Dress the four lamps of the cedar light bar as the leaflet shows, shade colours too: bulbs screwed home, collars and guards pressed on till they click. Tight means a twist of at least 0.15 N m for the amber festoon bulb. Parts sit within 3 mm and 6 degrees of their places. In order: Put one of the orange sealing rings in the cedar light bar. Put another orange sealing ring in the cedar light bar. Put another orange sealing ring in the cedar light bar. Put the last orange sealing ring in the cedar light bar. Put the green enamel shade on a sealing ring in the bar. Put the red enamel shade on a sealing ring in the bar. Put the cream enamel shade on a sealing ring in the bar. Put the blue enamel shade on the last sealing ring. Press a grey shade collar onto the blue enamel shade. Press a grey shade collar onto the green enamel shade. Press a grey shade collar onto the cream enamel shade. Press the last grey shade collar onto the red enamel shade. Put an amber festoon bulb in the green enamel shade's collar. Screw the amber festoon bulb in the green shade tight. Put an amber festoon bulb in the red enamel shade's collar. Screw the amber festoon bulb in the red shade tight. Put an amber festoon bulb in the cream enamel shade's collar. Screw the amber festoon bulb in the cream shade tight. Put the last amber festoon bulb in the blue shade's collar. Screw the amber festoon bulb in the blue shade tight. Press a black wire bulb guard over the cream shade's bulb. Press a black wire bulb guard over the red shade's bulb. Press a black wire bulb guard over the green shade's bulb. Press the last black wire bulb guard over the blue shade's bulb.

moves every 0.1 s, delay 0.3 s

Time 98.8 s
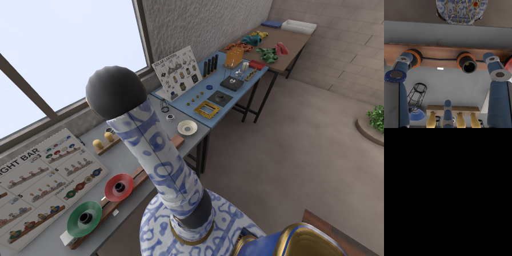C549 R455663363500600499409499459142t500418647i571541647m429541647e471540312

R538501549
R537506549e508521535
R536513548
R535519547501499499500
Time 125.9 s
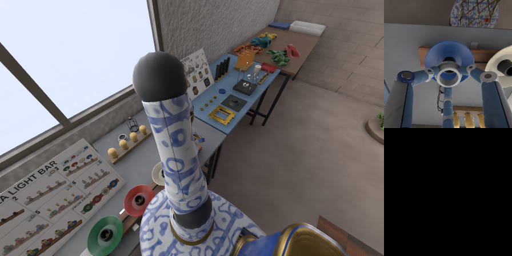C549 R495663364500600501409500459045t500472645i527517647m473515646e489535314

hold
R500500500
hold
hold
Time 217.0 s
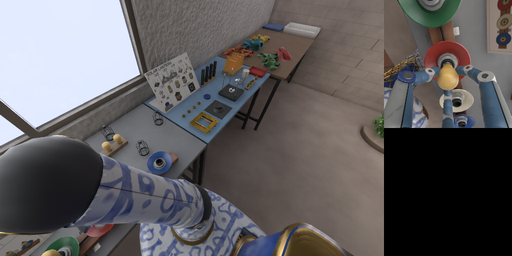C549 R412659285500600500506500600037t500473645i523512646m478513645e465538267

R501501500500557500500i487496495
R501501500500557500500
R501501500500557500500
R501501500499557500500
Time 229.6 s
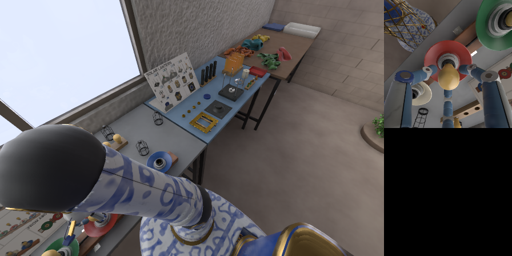C549 R412661285500600500401500515050t500467647i529517646m472516646e465537275

R500500500500447500500e500500507
R500500501500447500500
R500500500501448500500
R500499500501448500500
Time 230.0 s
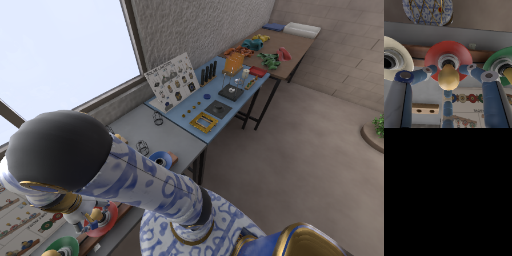C549 R412661285500600500419500441050t500467647i529517646m472516646e465536279

R500499500501447500500
R500500500500447500500
R500500500500447500500
R500500500501448500500
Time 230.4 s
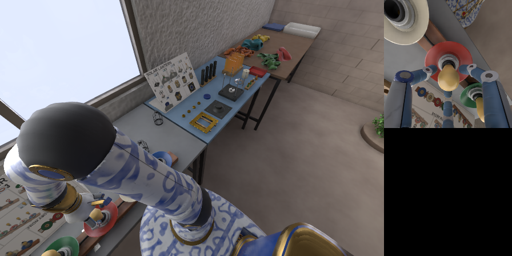C549 R412660285500600500485500401050t500467647i529517646m472516646e465536283

R501500500501448500500
R501500500500451500500
R500500500500469500500
R500500500500489500500
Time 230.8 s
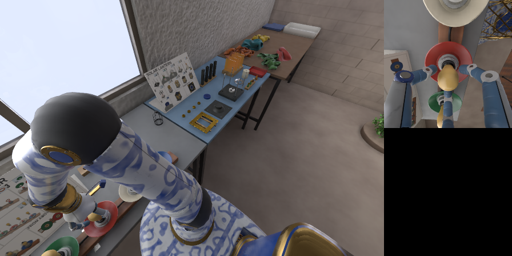C549 R412661285500600500559500420050t500467647i529517646m472516646e465536288

hold
hold
hold
hold
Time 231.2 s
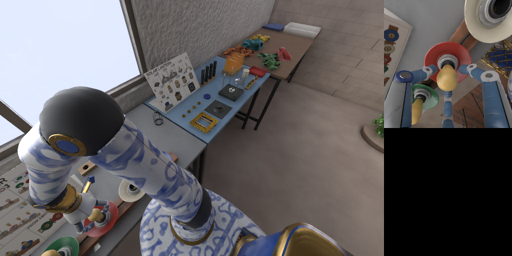C549 R412661285500600500585500447050t500467647i529517646m472516646e466537290

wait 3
Rt500505500i495497500m505497500
Ri491495500m509495500
Rt500505500i496498500m504498500
Rt500505500i496498500
R500500501t500501500i499500500m501499500
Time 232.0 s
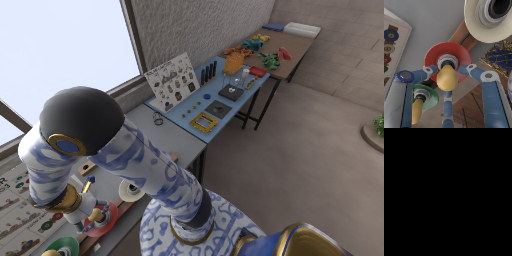C549 R412661285500600500585500447043t500471647i525515647m475515647e466537290

Rt500504498i493496497m508495497
R500500500t500508497i489493496m513492495
Rt500508497i489494496m514492495
R500500500500512500500i490495496m512493495e499500493
R500500500500534500500
R500500500500550500500t500508497m513492494
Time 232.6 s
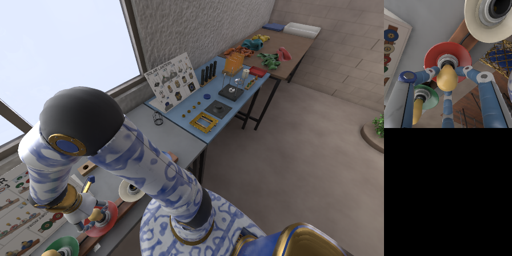C549 R412661285500600500585500447036t500474646i521512646m477513647e465537290

R500500501500555500500i489495496m512492495
R500500501499555500500t500509497i487494495m514491494
R500500501499555500500t500510497i486493494m515490493
R500500501500555500500t500510496i485493493m516489492
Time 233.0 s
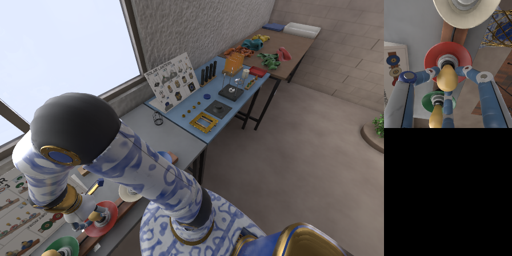C549 R412661285500600500536500407036t500474646i521512646m477514647e465537286

R500499501500556500500
R500499501499556500500
R500500501499555500500e499501487
R500500501500555500500
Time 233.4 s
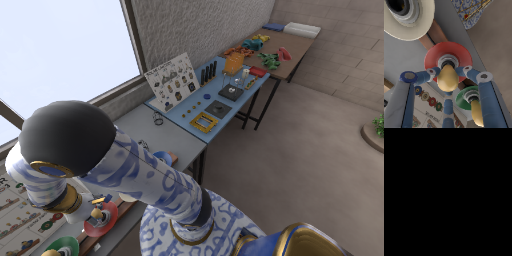C549 R412661285500600500457500410035t500475646i521513646m478515646e465537282

R500499501500555500500
R500499502500556500500i483494493m515488493
R500499502500556500500
R500499502500555500500
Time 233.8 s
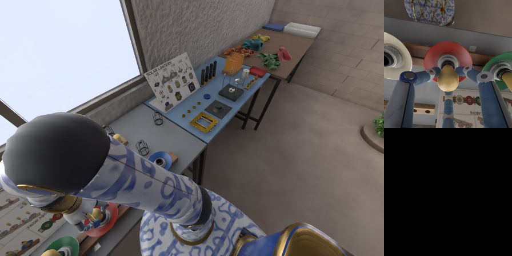C549 R412661285500600500404500470035t500475646i522512646m478515646e464537277

R501499502500555501500
R501500502500556501500e500502485
R501500502499556500500
R501499501499555500500
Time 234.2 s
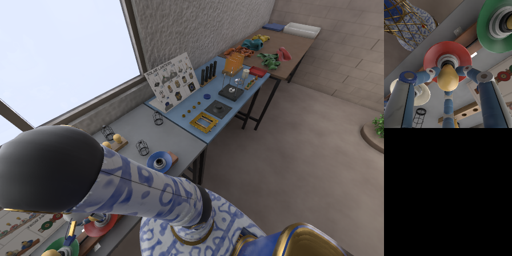C549 R412661285500600500413500550035t500474646i522512646m478514646e464538272

R502499501500555500500i482496493m513489493
R502500501500556500500
R502500501500556500500e498505481
R502499501500555500500
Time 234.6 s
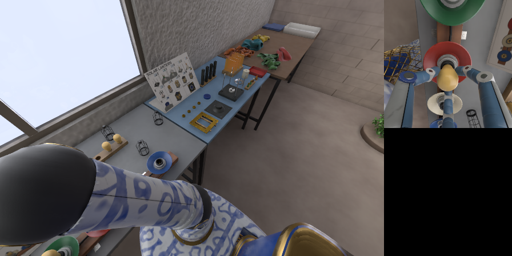C549 R412661285500600500478500598035t500474646i522512646m478513646e464539265

R502499500500555500500
R502500500500555500500
R502500500500555500500
R502499500500555500500e498511477
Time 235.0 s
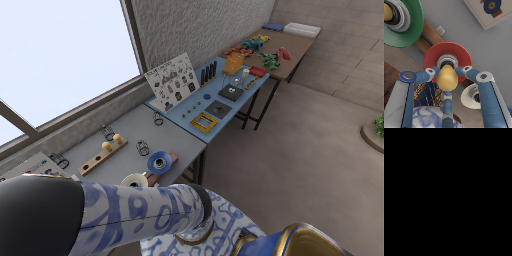C549 R412662285500600500557500582035t500473646i521512646m477512646e463542258

R502500500499556500500
R501500500500556500500
R501499500500556500500i482500493
R500499499500544500500t500512496i484499494m510485494
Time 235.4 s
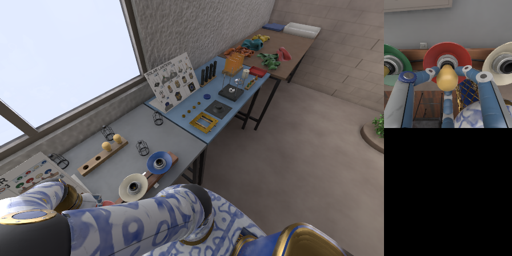C549 R412662285500600500599500514035t500474646i522510646m479514646e461546249

R499499500500522500500m507481494
R500500500500498500500i487497494m504478494
R500500501500492500500
Ri489495495m505479494
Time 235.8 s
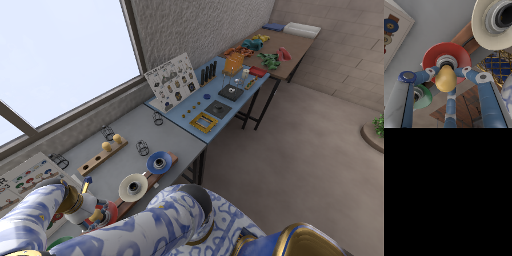C549 R412662285501600500590499456034t500473646i518513645m483519645e460550242

hold
Ri491494496
R499499500500501500500
R499499500500510500500
R499500500500520500500
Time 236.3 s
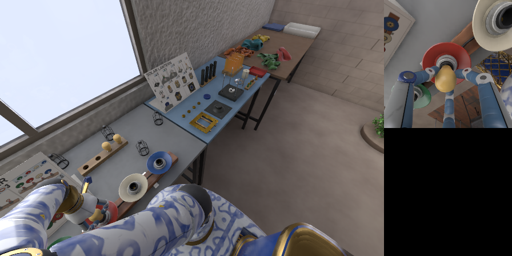C549 R412662285500600500593500462034t500472647i517514645m480516646e460550243

R499499500500518500500
hold
hold
R500498501500501500500t500511496i490497496m509487494
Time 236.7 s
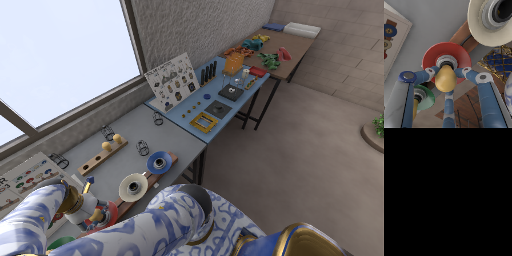C549 R412662285500600500584500446034t500472647i519511645m479513646e460551241

R500497501t500505499i496499499m504494498
Rt500499500i501500500m499500500
Rt500499500i501501500m499500500
Rt500498500i502501500m499500500
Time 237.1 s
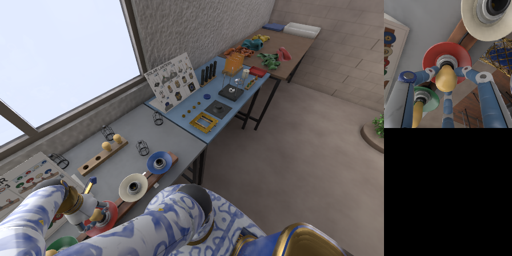C549 R412662285501600500582500443035t500472647i520511646m478513646e461551241

R500497500t500498499m499500499
R500494500t500496500i504502500m497501499e503500497
R500488501t500491500i510506500m491504499e505501493
R500477502t500493500m490505499e508503489
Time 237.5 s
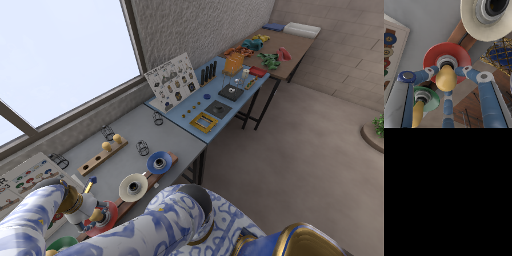C549 R412662285500600500582500443040t500470647i522512646m475515647e461551241

R500469504500499500500m493503500e510503487
R497467511500496500500i504502501m498501501e505500497
R494471521500492499500m501500500
R490483531500480499500i501501500
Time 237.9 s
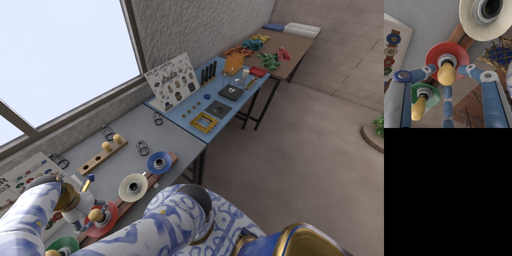C549 R412654286500600500582500443057t500463647i530517646m467519646e464552237

R488494537500467499500m501500500
R488500536500459500500
R489503533500457500500e488489538
R491504530501456500500e489492535
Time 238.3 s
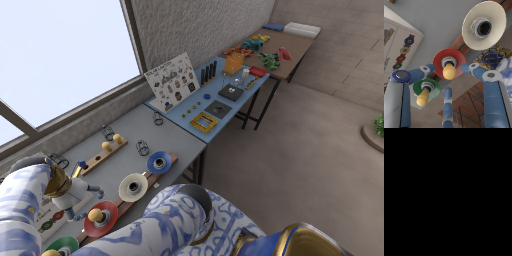C549 R409644295500600500593499462060t500462646i533519647m467519646e460548246

R491505529501455501500e489496531
R490505528500455501500
R491505529500456500500
R491505530501456500500
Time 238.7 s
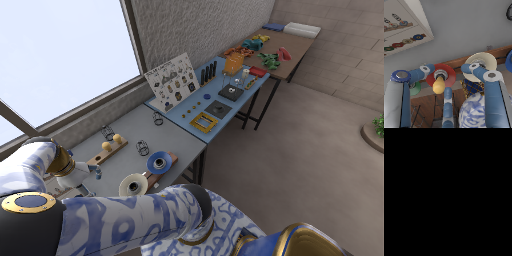C549 R404646309501600500597499526060t500462646i532519646m467519647e455546261

R491505529501455501500
R491505529500455501500
R491505529500456500500
R490505529500456500500e490508525
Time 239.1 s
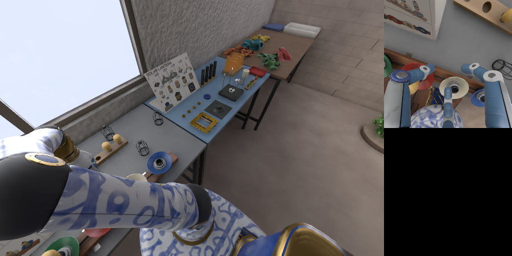C549 R400649322501600500560499580060t500462646i532519646m467519647e450547273

R490505528500455500500
R491505529501455501500
R491505529501456501500
R491505529500456500500
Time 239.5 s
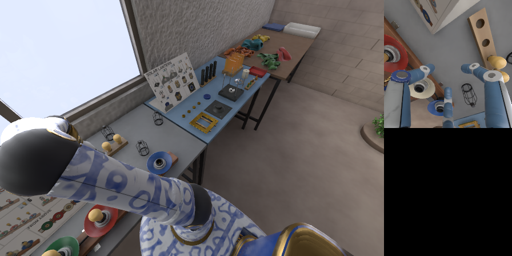C549 R396651334501600500498501600060t500462646i532519646m467519647e445550285

R491505529500455500500
R491505529500455500500
R491505529501456500500
R490506530501456500500e495516526
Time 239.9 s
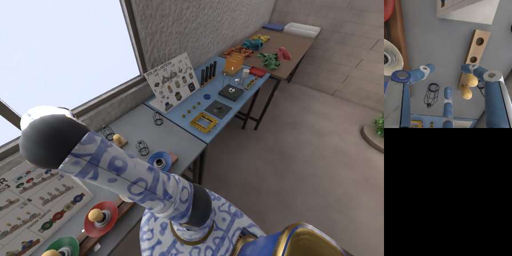C549 R392653347501600500437501577060t500462646i532519646m467519647e443554298

R489506532500458500500e495520527
R489509534500465501500e494524529
R489512535501474501500
R492514526501486500500
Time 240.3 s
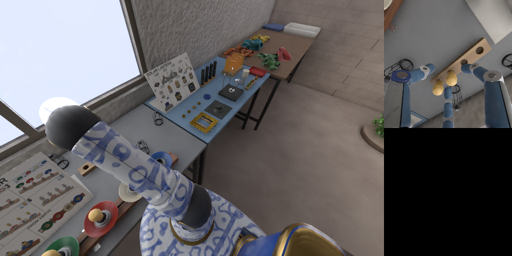C549 R387656359501600500402501522060t500462646i533519646m467519647e441562310

R495515514500495500500
R498510506500499501500
R499505502
hold
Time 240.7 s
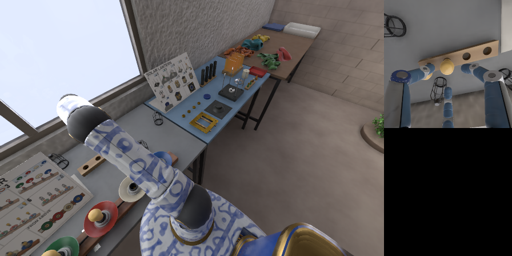C549 R383661371501600500401501490060t500462646i533519646m467519647e438572319

hold
R500500500
hold
R500501500
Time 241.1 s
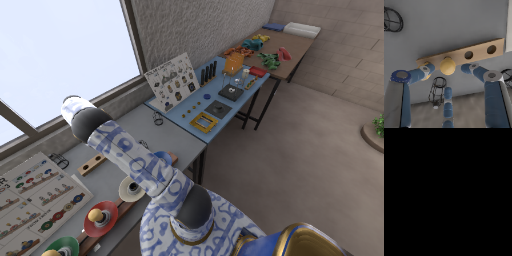C549 R383663373500600500401500490060t500462646i533519646m467519647e438573320

R500505500501500500500
R501511500
R500517500
R500521500
R500521500
R500518500
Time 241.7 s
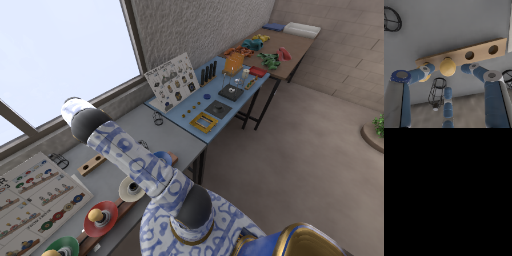C549 R383667373500600500401500490060t500462646i533519646m467519647e437574320

R500510500
hold
R501500500
hold
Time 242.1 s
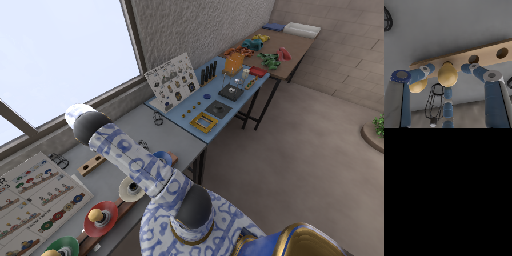C549 R383675373500600500401500490060t500462646i533519646m467519647e436578321

Rt500503500i498499500m502498500
Rt500508500i493496500m507495500
Rt500512500i490494500m510494500
Rt500512500i490494500m511494500
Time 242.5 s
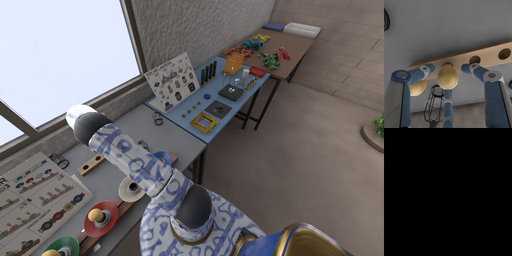C549 R383675373500600500401500490059t500462646i532519646m467519647e436578321

Rt500502500i498499500m503499500
Rt500504498i494496498m507496497
Rt500509496i488493495m512492494
Rt500512495i485491493m515491493
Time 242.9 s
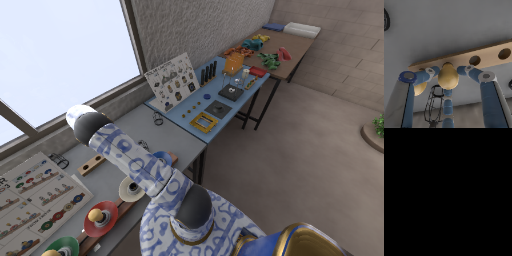C549 R383675373500600500401500490040t500473647i524514647m476514647e436578321

R500499500t500511496i486492494
R500494500
R501488500
R503480497
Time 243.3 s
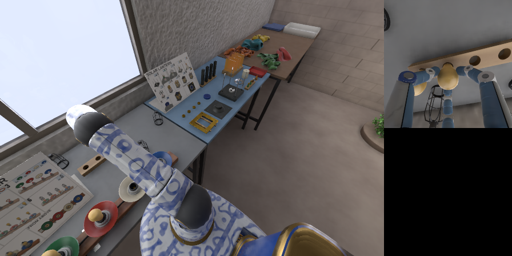C549 R383675373500600500401500490037t500474646i523513646m477513646e436578321

R507473492500498500500
R516473482500490499500
R526478473500480499500
R532483467500465499500
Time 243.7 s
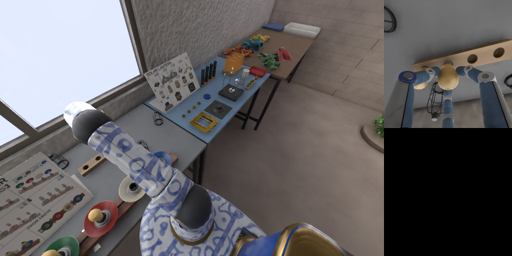C549 R384667371500600501401500488037t500474646i523513646m477513646e438572319

R535486463500451499500
R536488461499445498500
R536488461499443498500e534468486
R536488462500443498500e534471485
